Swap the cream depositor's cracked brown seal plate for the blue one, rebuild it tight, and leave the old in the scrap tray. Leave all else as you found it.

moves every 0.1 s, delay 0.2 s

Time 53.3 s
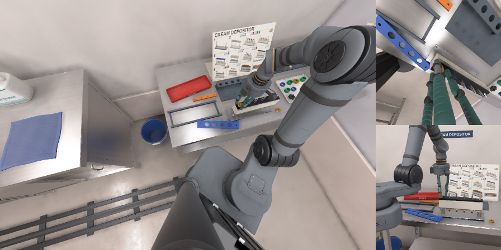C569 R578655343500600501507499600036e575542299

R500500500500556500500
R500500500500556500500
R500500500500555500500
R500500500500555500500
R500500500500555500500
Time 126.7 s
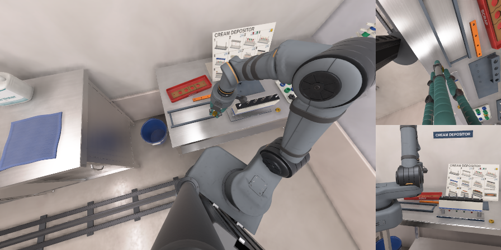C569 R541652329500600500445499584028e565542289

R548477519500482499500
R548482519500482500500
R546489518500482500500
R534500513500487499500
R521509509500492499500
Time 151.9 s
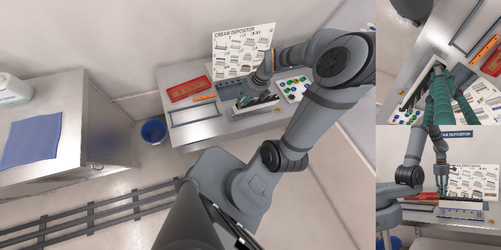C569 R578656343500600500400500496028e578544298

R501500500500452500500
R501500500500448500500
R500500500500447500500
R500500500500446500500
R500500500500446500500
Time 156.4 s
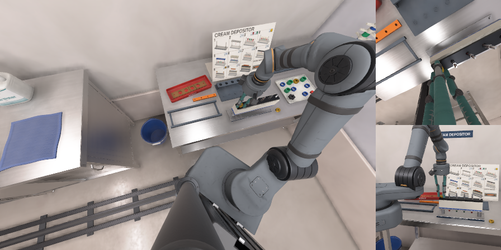C569 R578656343500600500596500530028e581546297

R500500500500555499500
R500500500500556499500
R500500500500556500500
R500500500500555499500
R500500500500555499500e500501499
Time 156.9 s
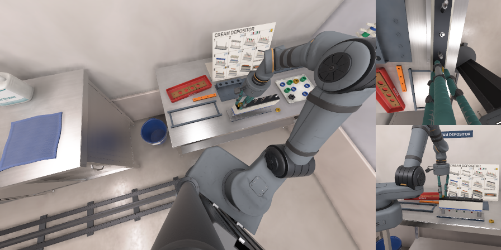C569 R578656343500600500581500442028e580545297

R500500500500555499500
R500500500501556499500
R500500500501556499500
R500500500500556500500
R500500500500555500500
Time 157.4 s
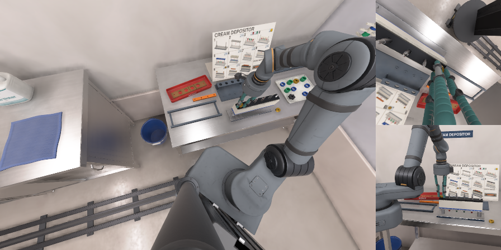C569 R578656343500600500493500400028e580545297

R500500500500548500500
R500500500500539500500
R500500501500525500500
R500500501500512500500
hold
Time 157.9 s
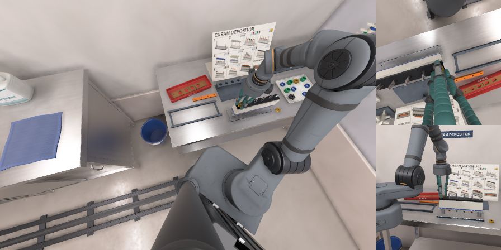C569 R578656343500600500418500443029e579544298

hold
R500500500500509500500
R500500500500516500500
R500500501500513500500
hold
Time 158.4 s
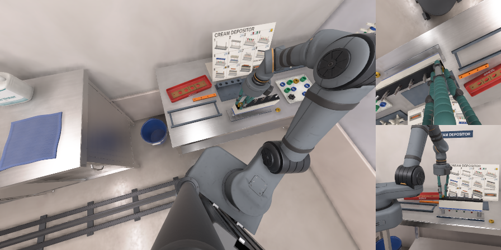C569 R578656343500600500413500451028e579544298

hold
R500500500500510500500
R500500500500517500500
R500500500500513500500
hold
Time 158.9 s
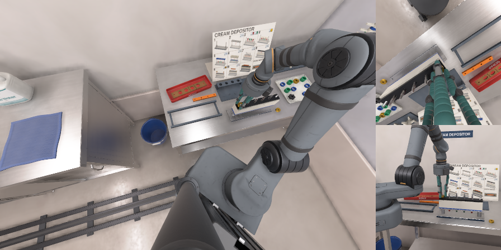C569 R578656343500600500406500465028e578544298

hold
R500500500500503500510
hold
hold
hold
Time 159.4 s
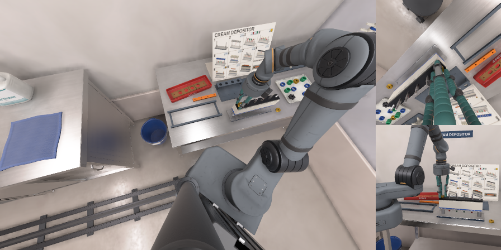C569 R578656343500600500403500475029e578543298

R500498500
R500488500
R500477500
R502468500500498500500
R506464501500494500506
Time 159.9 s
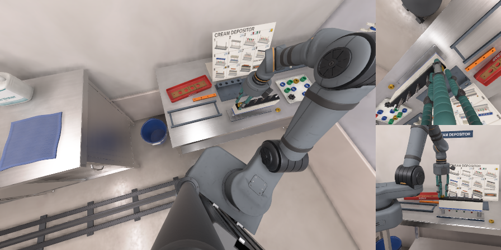C569 R578654343500600500403500477038e578543297

R514467502500487500500
R524471502499479500500
R537477504499468500500
R547483505499458500500
R552492505500453500500
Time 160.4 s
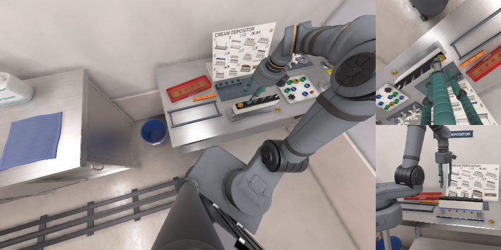C569 R583636344500600501409500459044e581539289

R554498506500451500500
R554504506500451500500
R554508506500451499500
R552513505501452499500
R551517505501452500500
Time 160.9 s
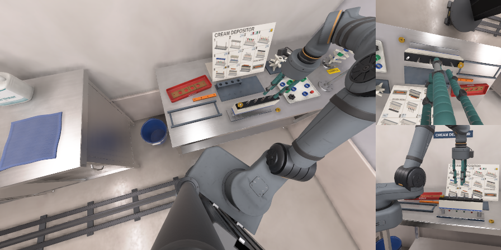C569 R610632346500600500470500405044e594544292

R549521506501454500500
R547525506501457499500
R544530505501459499500
R540534504500462499500
R535540504500468499500
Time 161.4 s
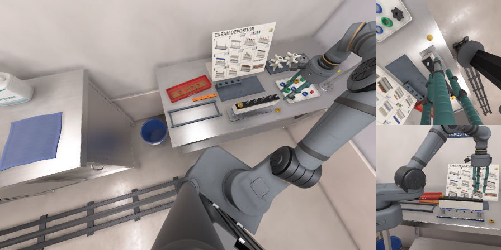C569 R637642349500600500553500415044e609554299

R529544504501474499500
R518546503501483500500
R509546502501490499500
R503540502e507521504
R500530502
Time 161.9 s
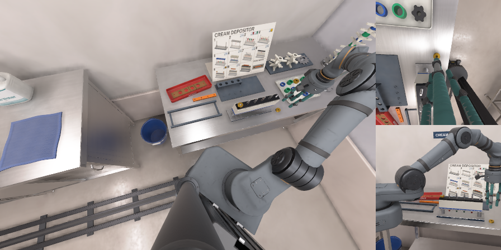C569 R654664350499600499589500454044e622570305

R500518500501500500500
R499509500
R499504501
R499502501
hold
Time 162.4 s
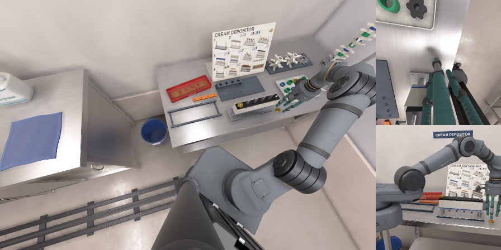C569 R655678350500600500590500457044e625578307

hold
hold
R500509500
R500518499
R500519500
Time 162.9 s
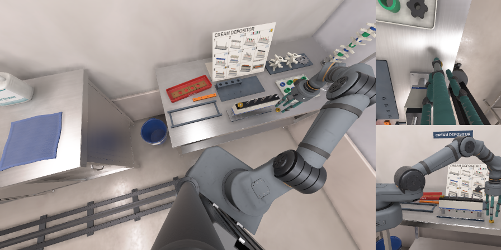C569 R655679351500600500590500457044e625578307

R500514500500500500472
R500508500
hold
hold
R500500500
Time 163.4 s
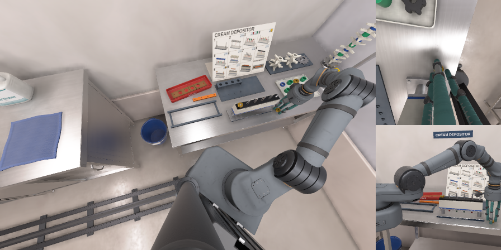C569 R655687350500600500590500457033e626582309

hold
hold
R500489500
R500475500
R499462500500497500500
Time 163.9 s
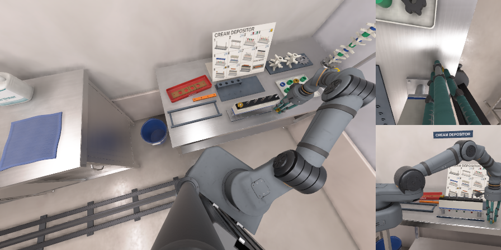C569 R655686350500600500590500457029e626583309

R497455500500493500500
R494450502499481500500
R490450503499469500500
R487456505499458500500
R485462505499451500500
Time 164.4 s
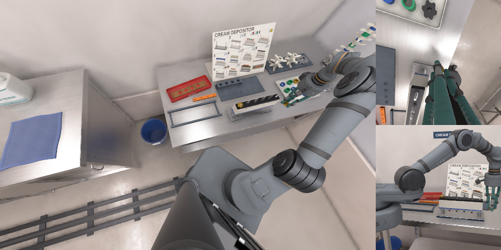C569 R653661351501600501599499483029e621568304

R485468506499448500500
R485472505499448500500
R484477505500448501500
R484481506500448501500
R485485506499447500500
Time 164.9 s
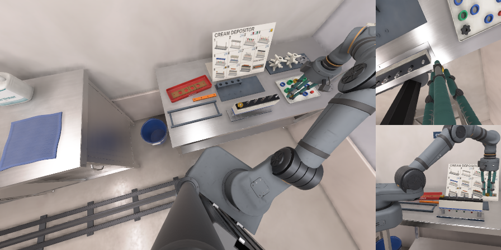C569 R646645354501600500578499562029e616562304

R485487506499447500500
R484491505500448500500
R485496504500451500500
R489504503500462500500
R493510503500475500500
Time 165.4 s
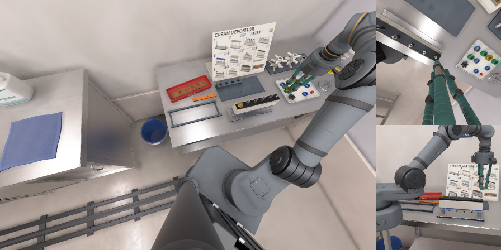C569 R637638357500600500493500600029e611559304

R497511501500488500500
R500507500500496500500e503505499
R500504500
hold
R500501500
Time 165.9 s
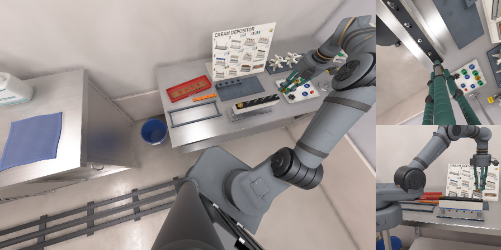C569 R635643358501600500462500592029e610561305

R500500500
hold
hold
R500501500500492500500
R501504500500486500500
R501513500500490500500
